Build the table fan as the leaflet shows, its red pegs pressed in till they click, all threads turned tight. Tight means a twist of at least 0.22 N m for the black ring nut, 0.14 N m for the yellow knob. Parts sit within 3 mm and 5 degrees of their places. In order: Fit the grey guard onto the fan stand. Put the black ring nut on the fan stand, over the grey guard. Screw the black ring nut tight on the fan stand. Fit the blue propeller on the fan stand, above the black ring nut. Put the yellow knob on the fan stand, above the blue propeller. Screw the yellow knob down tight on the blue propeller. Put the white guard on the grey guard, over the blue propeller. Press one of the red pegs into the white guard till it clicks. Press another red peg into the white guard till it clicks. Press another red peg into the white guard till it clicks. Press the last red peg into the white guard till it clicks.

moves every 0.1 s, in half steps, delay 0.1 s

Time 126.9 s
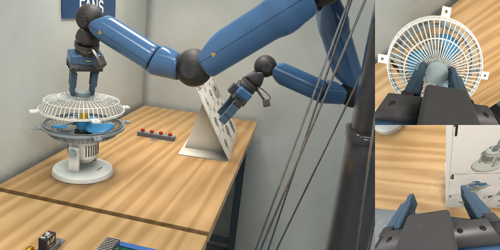C516 R534590601444583502503500600094e645559597 L423568555485595527588500548048e504536516

hold
hold
hold
hold
L500498500
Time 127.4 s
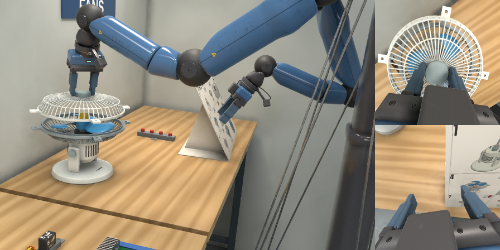C516 R534590601444583502503500600094e645559597 L423568555485595527588500548048e504537516

hold
hold
hold
L502518504
L505538506502498500500
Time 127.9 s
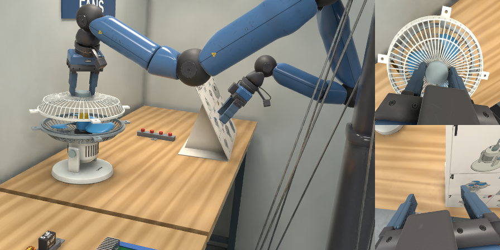C516 R534590601444583502503500600094e645559597 L423568555485595527588501548048e504536516

L504544504
L502538502
L502530500
L502518500
L500508500500500502500
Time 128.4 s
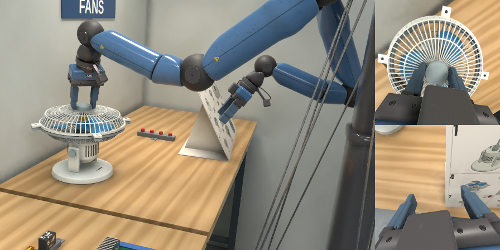C516 R534590601444583502503500600094e645559597 L424579555485595527587500549048e507539516

hold
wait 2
L502504500500500500518
hold
hold
L500500500
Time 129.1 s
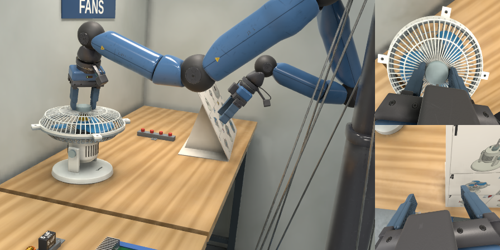C516 R534590601444583502503500600094e645559597 L424579555485595527587500549057e507540516

hold
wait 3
L500476500
L508452499500498500500
L545454493500490500500
L587472484500480500500
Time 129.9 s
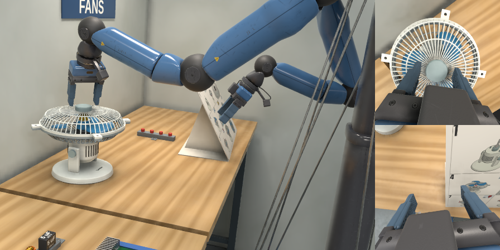C516 R534590601444583502503500600094e645559597 L424574555484595527587500549066e507540516

L606492480500474502500
L614504479500474502500
L617514480502474500500
L613518481502474500500
L613520481502474500500
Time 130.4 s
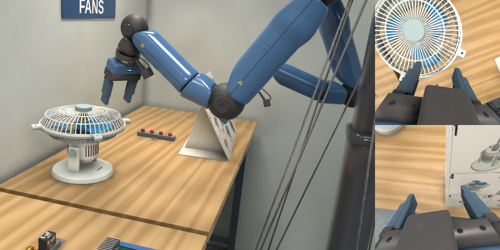C516 R534590601444583502503500600094e645559597 L452572550477594524574501567066e529558512

L612522479502474502500
L608520479502474502500
L601516482502476500500
L579514485502482500500
L553510490502488500500
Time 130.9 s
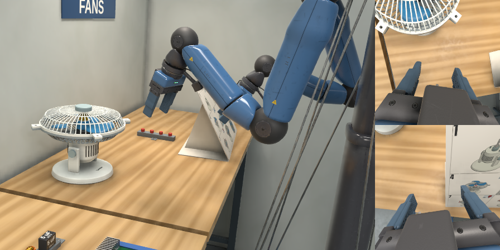C516 R534590601444583502503500600094e645559597 L482577545470593520555501583066e557568503

L526506495500494500500
L506504499500498500500
hold
L500500500
hold
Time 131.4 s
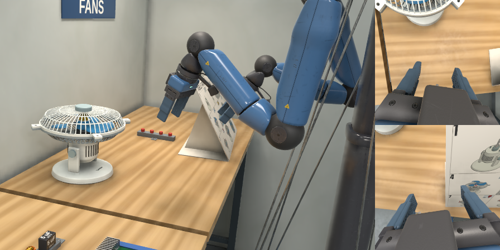C516 R534590601444583502503500600094e645559597 L489578544468593518550500586066e564569500

R502488500e500490500 L502488500e498490500
R500474500e500474500 L500474500e498474500
R500466500e500462500 L500464500e500462500
R500466500e500464500 L500466500e502464500
R500476500e500474500 L500478500e500476500
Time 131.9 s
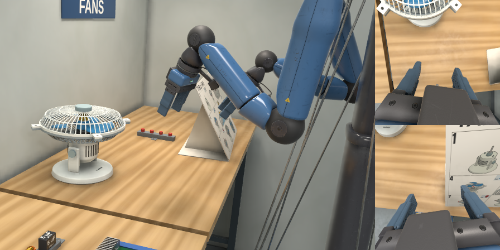C516 R534585601444583502503500600094e645554597 L489573544468593518550500586066e564565500

L500492500
hold
hold
hold
hold
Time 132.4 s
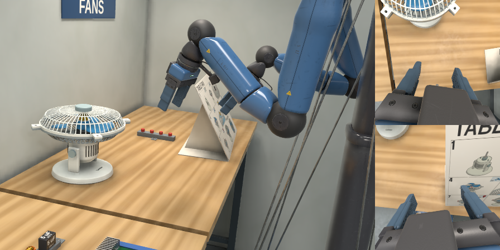C516 R534582601444583502503500600094e645551597 L489570544468593518550500586066e564561500

B500499502
B501498511
B501496525
B502493539
B503491551
B504490560
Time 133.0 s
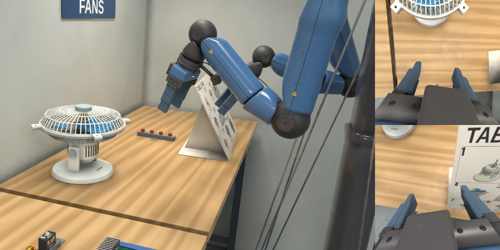C516 R530582597444583498496500600094e641551602 L489570537467593516544500590066e567561499

B504489566
B504488570
B504489570
B504490566
B503490560
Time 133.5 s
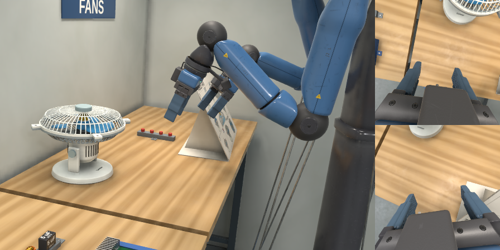C516 R517582583446583483470500596094e624551615 L493570514464593507520500598066e578561497

B502491551
B502494540
B502496526
B501498512
hold
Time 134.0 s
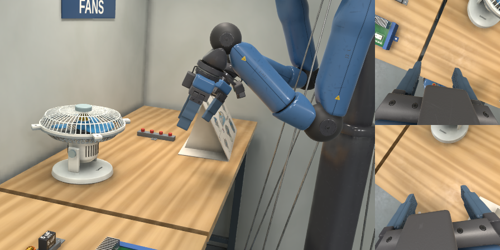C516 R511582571450583474454500589094e610551622 L499570499463593501502500600066e586561497

hold
hold
hold
hold
R471498501496510494460
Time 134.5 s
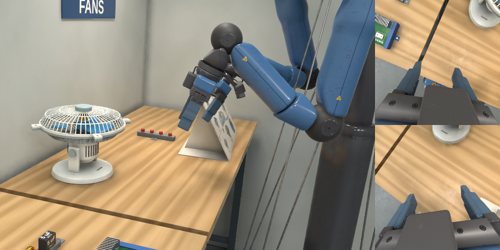C516 R511582571450583474454500589094e610551622 L500570499463593501502500600066e587561497

R438496498490522487460
R408494498486534481460
R388494503484544476500
R380492508484550472500
R379490515483556469460
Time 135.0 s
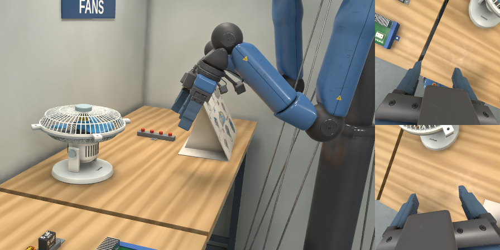C516 R493581571456587477478514596079e589560608 L500570499463593501502500600066e587561497

R384488523483562469468
R387488533484568470500
R390488545486576470500
R399490555489582469500
R413496568491584470500
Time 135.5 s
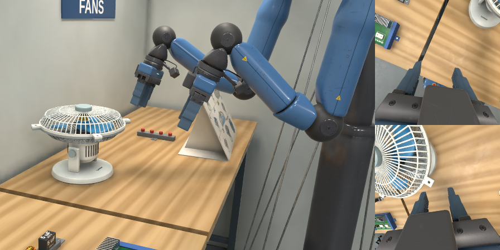C516 R460579579472595485544527586036e547559598 L500570499463593501502500600066e587561497

R429502581494586472500
R448514593498586473500
R466524603502586475500
R486534611505586478500
R505540617510584480500
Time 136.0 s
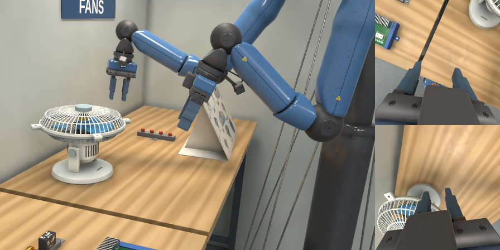C516 R442582602492600496597508522032e522548603 L499570499463593501502500600066e587561497

R521540617511578483500
R530538616512572486500
R538538616515568489500
R546536612517562490500
R552538608517556490500
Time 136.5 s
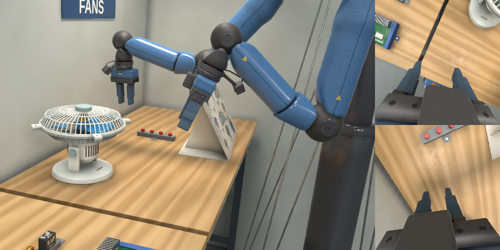C516 R447592635510599506586495450032e519545614 L500570499463593501502500600066e587561497

R554544605516554492500
R550558592515546495500
R543570574512534496500
R526568541508518497500
R508554512
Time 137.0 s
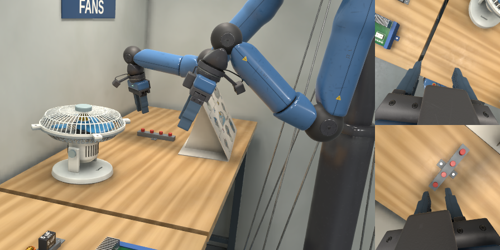C516 R461607662521597512554499416032e522545623 L500570499463593501502500600066e587561497

R500530500502500501500
hold
hold
hold
hold
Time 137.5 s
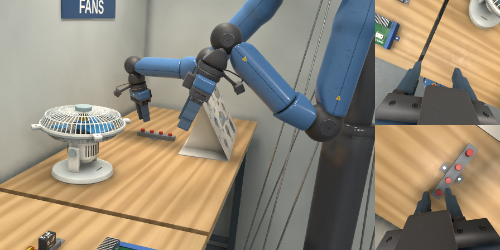C516 R462615664522597513552500414032e521544624 L499570499463593501502500600066e587561497

hold
hold
R499498497
hold
hold
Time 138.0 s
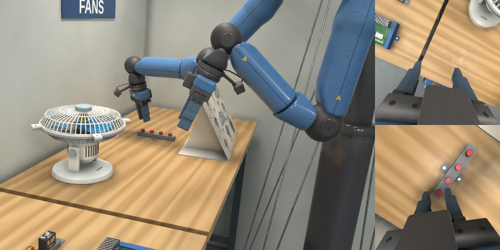C516 R462615663522597513552500414032e521544624 L500570499463593501502500600066e587561497

hold
R499516502
R499534502
R499538502
R499536502
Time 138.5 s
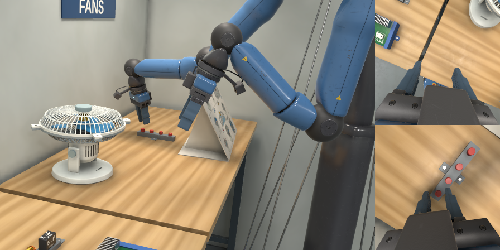C516 R462619663522597513552500415032e520543624 L500570499463593501502500600066e587561497

R500532500
R500524500
R500512500
hold
hold
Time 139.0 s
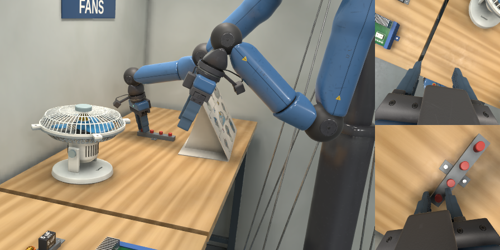C516 R462626664522597513552500415032e517540626 L500570499463593501502500600066e587561497

R501500498500500500468
hold
hold
hold
hold
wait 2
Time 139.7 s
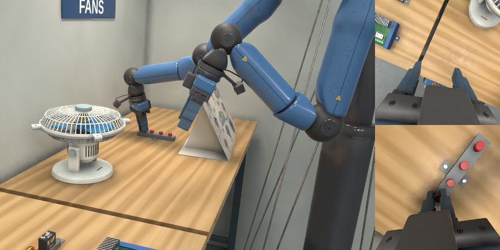C516 R462626663522597513552500415015e517540625 L500570499463593501502500600066e587561497

hold
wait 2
R500470500
R496440494498494499500
R481434462489464495500
R464438426480430492500
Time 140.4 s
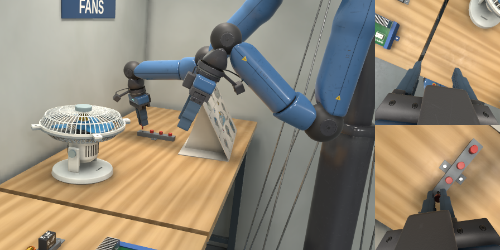C516 R461618662522597513557498418014e520543624 L500570499463593501502500600066e587561497

R453440409475414492500
R453444405473412493500
R457446406473412493500
R461446406472410495500
R466446406474408496500
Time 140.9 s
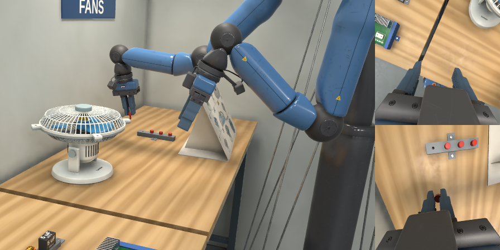C516 R449602637520598507597481488014e516542616 L499570499463593501502500600066e587561497

R468444406475410498500
R470446405475410503500
R471446403477410508500
R473448404480410516500
R476448408482412523500
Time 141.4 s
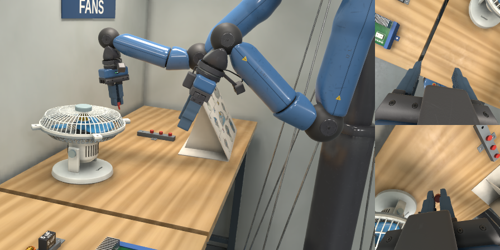C516 R440587610514599500570490571014e511539606 L500570499463593501502500600066e587561497

R479450409483412525500
R483450406486410524500
R486454403489408521500
R489458402492408518500
R493464402493408517500
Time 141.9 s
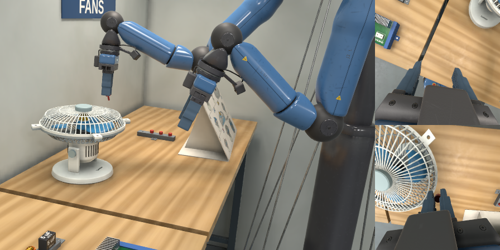C516 R435573583495599490490509599014e513541597 L500570499463593501502500600066e587561497

R498472400493408512500
R503480399492408508500
R507486399494406504500
R513494397496406500500
R517502397496406498500
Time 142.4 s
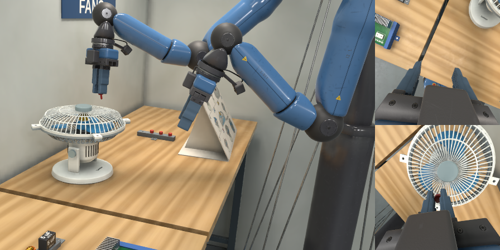C516 R436567555501598481416511553014e509536587 L500570499463593501502500600066e587561497

R519508397493406501500
R521516398490408504500
R522528401486412512500
R521540409484418517500
R514548441488446514500
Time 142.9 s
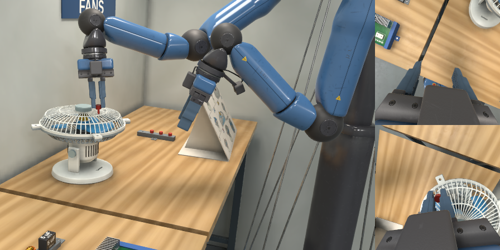C516 R441573527513597480406506467014e505527573 L499570499463593501502500600066e587561497

R508548475493478506500
R502530496497494501500
R499510502
hold
hold
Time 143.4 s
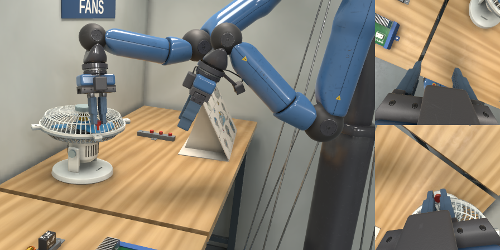C516 R443581521513597478413501451014e506527570 L499570499463593501502500600066e587561497

R497504507499500502500
R494512515
R495516513
R498516506
R499518502
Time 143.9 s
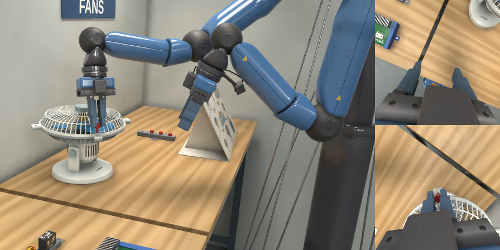C516 R442584523512597477413500451014e506527571 L500570499463593501502500600066e587561497

R500520500
R501524498
R503534499
R503544497
R503552497
